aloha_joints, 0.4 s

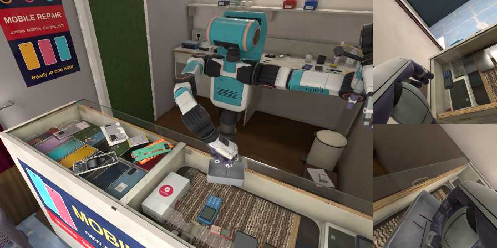R joints 94 -13 -79 31 115 -81 -69, 567 197 1005, -1 0 -100, -36 93 0, 0, tips 17 41 104, 20 50 101, 7 33 70, -8 29 64, -17 31 57. L joints 124 84 -75 97 79 -102 26, 420 520 1241, 0 0 -100, -94 -34 0, 93, tips 15 10 122, 21 -103 119, 4 -105 123, -13 -106 119, -28 -102 98. Torso joints 374. Camera 1127 380 1550, -72 -44 -54, -52 85 0
[2.170, 1.473, -1.309, 1.689, 1.375, -1.780, 0.456, 1.00, 0.015, 0.010, 0.122, 0.021, -0.103, 0.119, 0.004, -0.105, 0.123, -0.013, -0.106, 0.119, -0.028, -0.102, 0.098, 1.636, -0.222, -1.380, 0.549, 2.001, -1.422, -1.197, 0.00, 0.017, 0.041, 0.104, 0.020, 0.050, 0.101, 0.007, 0.033, 0.070, -0.008, 0.029, 0.064, -0.017, 0.031, 0.057, 0.374]

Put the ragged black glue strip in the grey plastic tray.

[2.170, 1.473, -1.310, 1.688, 1.375, -1.780, 0.456, 1.00, 0.015, 0.010, 0.122, 0.021, -0.103, 0.119, 0.004, -0.105, 0.123, -0.013, -0.106, 0.119, -0.028, -0.102, 0.098, 1.626, -0.213, -1.382, 0.572, 1.991, -1.400, -1.185, 0.00, 0.019, 0.050, 0.098, 0.021, 0.044, 0.097, 0.007, 0.032, 0.070, -0.008, 0.029, 0.063, -0.016, 0.031, 0.058, 0.374]
